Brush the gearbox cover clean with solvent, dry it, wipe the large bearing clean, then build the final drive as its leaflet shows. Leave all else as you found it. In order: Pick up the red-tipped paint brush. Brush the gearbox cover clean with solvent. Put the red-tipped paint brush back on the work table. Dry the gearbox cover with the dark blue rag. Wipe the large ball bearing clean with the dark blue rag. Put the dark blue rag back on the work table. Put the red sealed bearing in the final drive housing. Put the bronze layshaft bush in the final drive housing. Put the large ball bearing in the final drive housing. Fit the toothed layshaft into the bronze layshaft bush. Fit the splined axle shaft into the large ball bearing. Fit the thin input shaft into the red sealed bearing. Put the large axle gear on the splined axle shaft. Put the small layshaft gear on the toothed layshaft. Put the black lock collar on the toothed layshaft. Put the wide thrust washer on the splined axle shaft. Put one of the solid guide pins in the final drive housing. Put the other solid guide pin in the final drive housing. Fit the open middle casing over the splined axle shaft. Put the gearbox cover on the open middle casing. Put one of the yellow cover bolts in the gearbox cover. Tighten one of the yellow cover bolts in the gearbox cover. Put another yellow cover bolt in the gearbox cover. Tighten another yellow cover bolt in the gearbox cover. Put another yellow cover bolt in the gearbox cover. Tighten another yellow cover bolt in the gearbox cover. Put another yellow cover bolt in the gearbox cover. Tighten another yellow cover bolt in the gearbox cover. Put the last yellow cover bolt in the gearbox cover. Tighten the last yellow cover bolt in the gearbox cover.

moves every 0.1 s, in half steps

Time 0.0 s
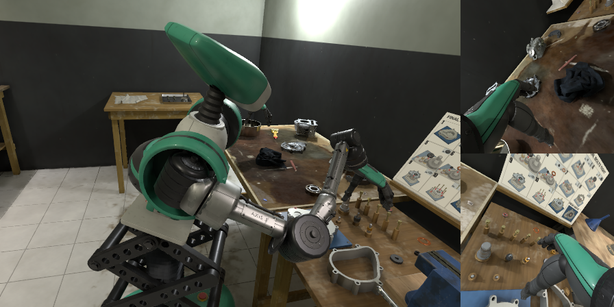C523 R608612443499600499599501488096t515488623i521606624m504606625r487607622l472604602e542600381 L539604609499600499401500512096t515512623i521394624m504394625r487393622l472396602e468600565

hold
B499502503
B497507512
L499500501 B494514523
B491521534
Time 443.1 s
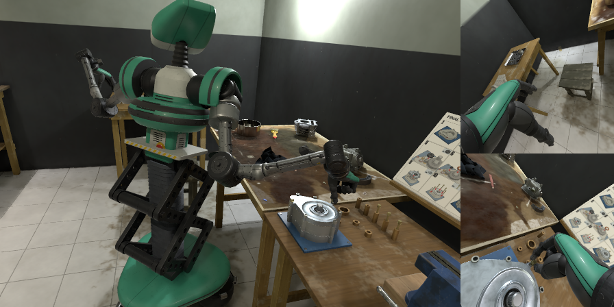C523 R588616452504600504570495571000t508541624i523555625m507544573r490541565l478540559e500598458 L327586668501600500449500414096t515512623i521394624m504394625r487393622l472396602e349592600

Ri497494498l500500501
Rt507504498i496494497
Rt508504498
Rt508505498i497493497
Rt508505498i498493497
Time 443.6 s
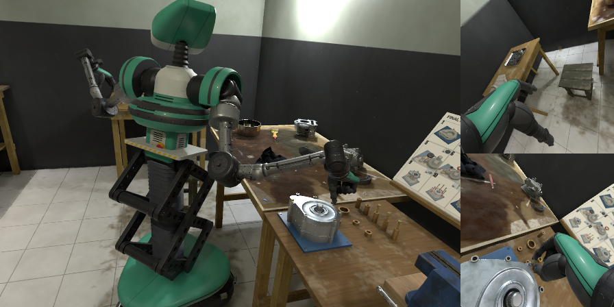C523 R588616452503600504570495571000t511539623i518557625m507544574r490541565l478540559e500598458 L328586668501600500449500414096t515512623i521394624m504394625r487393622l472396602e349592600

Rt507506498
Rt505498501i499501500
Rt504495500i499503500
Rt503493500i499505500r500500501
Rt500495500i500504500
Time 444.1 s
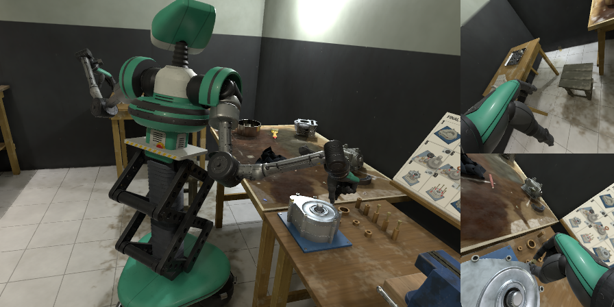C523 R588616452503600504570495571003t516534623i516560625m507544574r490541566l478540560e500598458 L327586668501600500449500414096t515512623i521394624m504394625r487393622l472396602e349592600

R500500500t495498500i505502500
Rt490502500i509498500
Rt489506500i510495500
Rt493507500i506494500
Rt500507500i501493499
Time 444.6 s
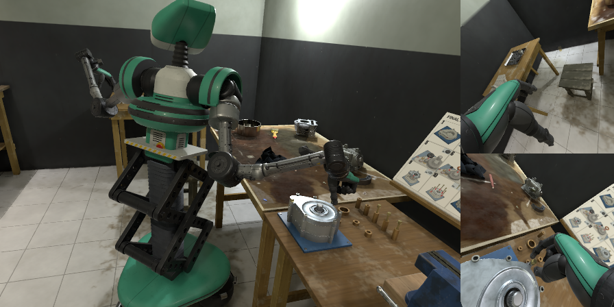C523 R588616452503600504570495571000t504536624i526558625m507544574r490541566l478540560e500598458 L327586668501600500449500414096t515512623i521394624m504394625r487393622l472396602e349592600

Rt506508499i497492498
Rt508508499i495492498
Rt507504500i496494499
Ri497495498
Rt506504499i497495498
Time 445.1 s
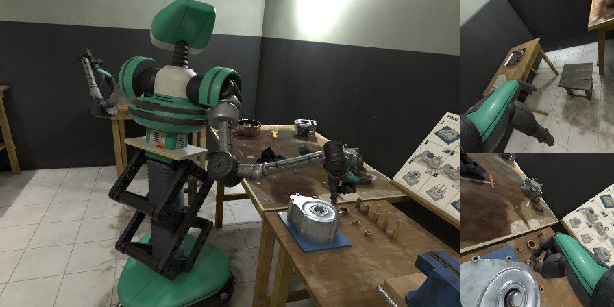C523 R588616452503600504570495571000t508541624i523555626m507544574r490541566l478540560e500598458 L327586668501600500449500414096t515512623i521394624m504394625r487393622l472396602e349592600

Rt507504498i497495497
Rt508504498i497495497
Rt508505498i496494497
Rt508506498
hold
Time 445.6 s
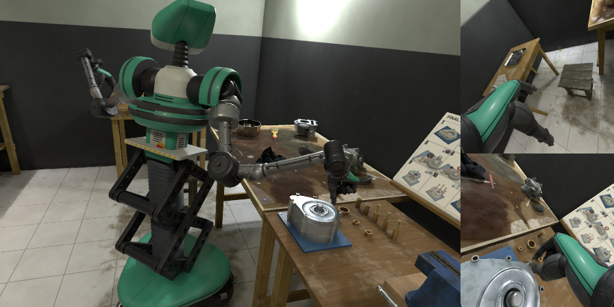C523 R588616452503600504570495571000t512538624i517557625m507544574r490541566l478540560e500598458 L327586668501600500449500414096t515512623i521394624m504394625r487393622l472396602e349592600

Rt507507498
Rt503497500i499502500
Rt503494500i499505500
Rt502494500
Rt497497500i503503500
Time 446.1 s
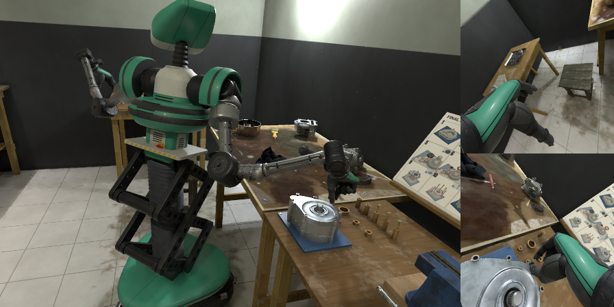C523 R588616452503600504570495571005t516533624i516561625m507544574r490541566l478540560e500598458 L327586668501600500449500414096t515512623i521394624m504394625r487393622l472396602e349592600

Rt492500500i508500500
Rt489504500i510496500
Rt491506500i508495500
Rt497507500i503494500
Rt504508499i498492499
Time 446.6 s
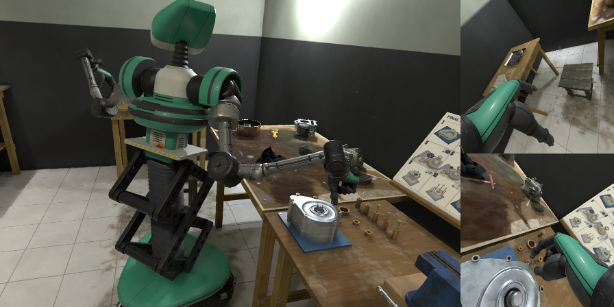C523 R588616452503600504570495571000t504537624i527557625m507544574r490541566l478540560e500598458 L327586668501600500449500414096t515512623i521394624m504394625r487393622l472396602e349592600

R500500500t507509499i495491498
Rt508505499
Ri497495498
Ri497495498
Rt507504499
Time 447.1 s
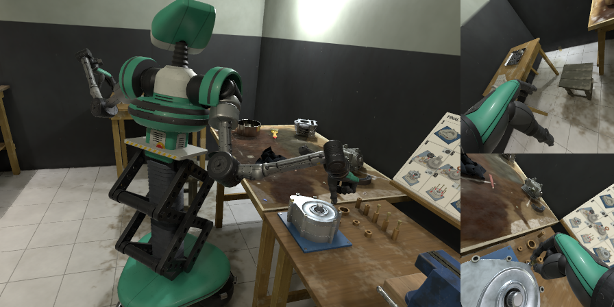C523 R588616452503600504570495571000t508541624i523555625m507544574r490541566l478540560e500598458 L327586668501600500449500414096t515512623i521394624m504394625r487393622l472396602e349592600

Rt507504498i496495497
Rt508505498
Rt508505498i496494497
Rt508506498
hold
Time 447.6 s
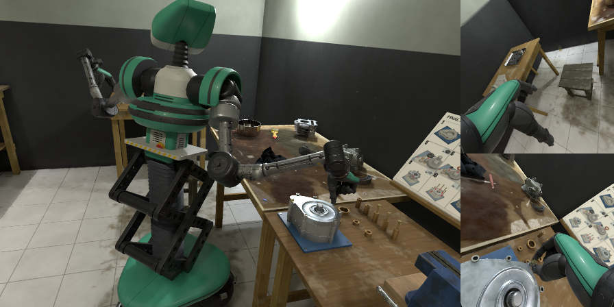C523 R588616452503600504570495571000t512538624i517557625m507544574r490541566l478540560e500598458 L327586668501600500449500414096t515512623i521394624m504394625r487393622l472396602e349592600

Rt504498500i499501500
Rt503496500i499504500
Rt502494500i499505500
Rt499496500i501503500
Rt494499500i506501500
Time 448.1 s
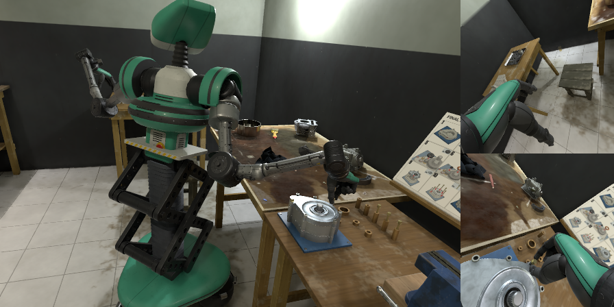C523 R588616452503600504570495571006t515532624i516562625m507544574r490541566l478540560e499598458 L327586668501600500449500414096t515512623i521394624m504394625r487393622l472396602e349592600

Rt490503500i510497500
Rt490506500i510495500
Rt494506500i505494500
Rt500507499i499493499
Rt506508499i496492498
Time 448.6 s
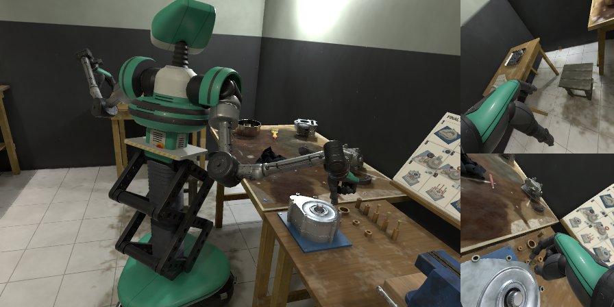C523 R588616452503600504570495571000t504539624i526556625m507544574r490541566l478540560e500598458 L327586668501600500449500414096t515512623i521394624m504394625r487393622l472396602e349592600

Rt507508499i495492498
Rt507504500i497495499
Ri497495498
hold
Rt507504498i497495497
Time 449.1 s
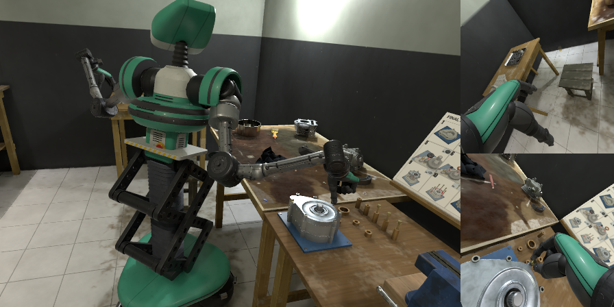C523 R588616452503600504570495571000t508541624i522555625m507544574r490541566l478540560e500598458 L327586668501600500449500414096t515512623i521394624m504394625r487393622l472396602e349592600

Rt508504498i496494497
hold
Rt509505498i497493498
hold
Rt507507497
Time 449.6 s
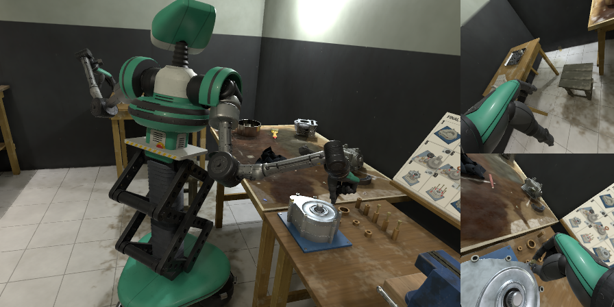C523 R588616452504600504570495571000t513538624i517558626m507544574r490541566l478540560e500598458 L327586668501600500449500414096t515512623i521394624m504394625r487393622l472396602e349592600

Rt503497500i499502500
Rt502494500i499505499
Rt501494500
Rt496497500i504503500
Rt491501500i508499500
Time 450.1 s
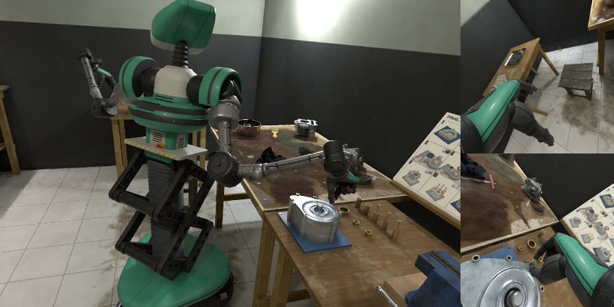C523 R588616452503600504570495571006t515532624i517562625m507544574r490541566l478540560e499598458 L327586668501600500449500414096t515512623i521394624m504394625r487393622l472396602e349592600

Rt489505500i510496500
Rt492506500i507494500
Rt498507500i502494500
Rt504508499i497492498
Rt507509499i495491498
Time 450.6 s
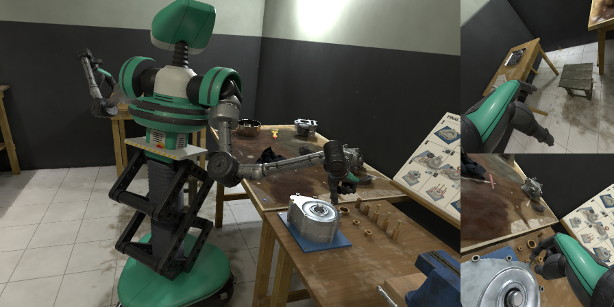C523 R588616452503600504570495571000t505540624i525555625m507544574r490541566l478540560e500598458 L327586668501600500449500414096t515512623i521394624m504394625r487393622l472396602e349592600

Rt507504499i496494498
Rt506503499
Rt507503499i498495498
Rt507504499i497495498
Rt508504499
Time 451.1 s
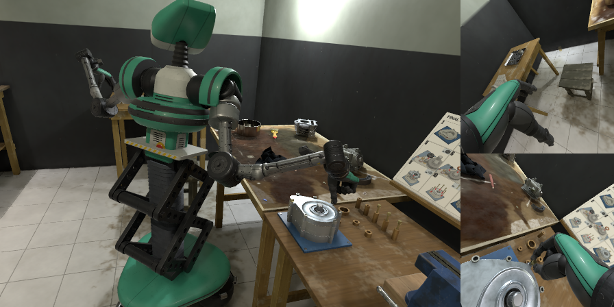C523 R588616452503600504570495571000t508540623i522556625m507544574r490541566l478540560e500598458 L327586668501600500449500414096t515512623i521394624m504394625r487393622l472396602e349592600

Rt508505498i496494497
Rt509505498
Ri498493497
hold
Rt503498500i499501500
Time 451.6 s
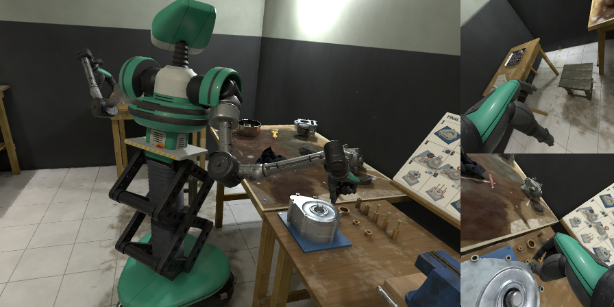C523 R588616452504600504570495571000t513538624i517557625m507544574r490541566l478540560e500598458 L328586668501600500449500414096t515512623i521394624m504394625r487393622l472396602e349592600

Rt503495500i499504500
Rt503494500i499505500
Rt499496500i502503500
Rt492499500i506500500
Rt489503500i510497500
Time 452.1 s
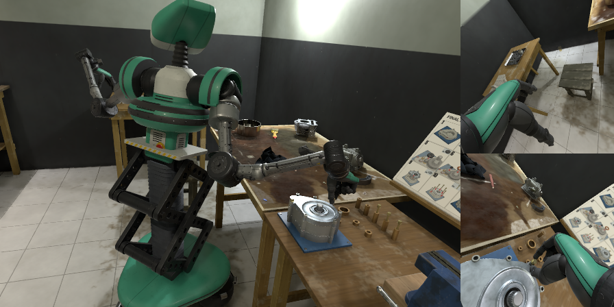C523 R588616452503600504570495571006t513532624i519562625m507544574r490541566l478540560e499598458 L327586668501600500449500414096t515512623i521394624m504394625r487393622l472396602e349592600

Rt490506500i509495500
R500500500t496507500i504494500
Rt502508500i498493499
Rt507509499i496491498
Rt508505499i496494498
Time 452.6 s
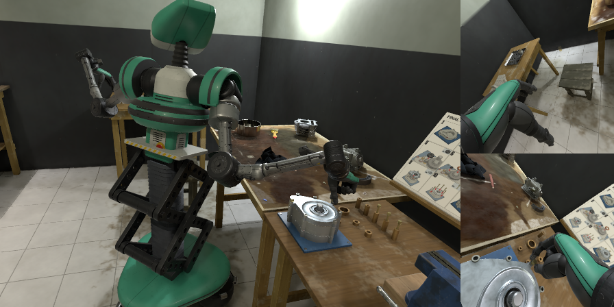C523 R588616452503600504570495571000t507541624i525555625m507544574r490541566l478540560e500598458 L327586668501600500449500414096t515512623i521394624m504394625r487393622l472396602e349592600

hold
Rt506503499i497495498
Rt506504499i497495498
Rt507504498i496495497
Rt508505498
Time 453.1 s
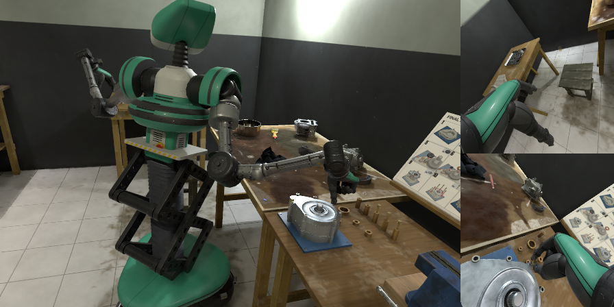C523 R588616452503600504570495571000t509540624i521556625m507544574r490541566l478540560e500598458 L327586668501600500449500414096t515512623i521394624m504394625r487393622l472396602e349592600

Rt508505498i497494497
Rt508506498i498493498
hold
Rt504498500i498500500
Rt503496500i499503500
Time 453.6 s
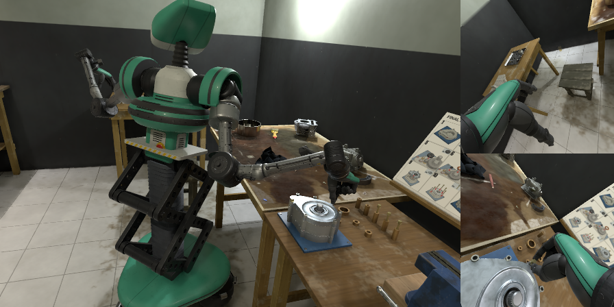C523 R588616452504600504570495571000t514537624i516558625m507544574r490541566l478540560e500598458 L327586668501600500449500414096t515512623i521394624m504394625r487393622l472396602e349592600

Rt503494500i499505500
Rt500496500i501504500
Rt495498500i505501500
Rt490502500i509498500
Rt489505500i510495500
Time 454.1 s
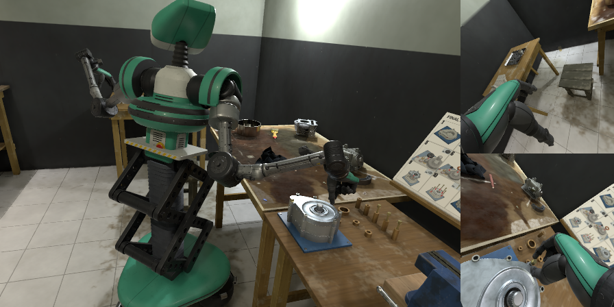C523 R588616452503600504570495571006t511532624i521562625m507544574r490541566l478540560e499598458 L327586668501600500449500414096t515512623i521394624m504394625r487393622l472396602e349592600

Rt493507500i506494499
Rt499507500i500493499
Rt505508499i496492498
Rt507508499i495492498
Rt507504499i496494498
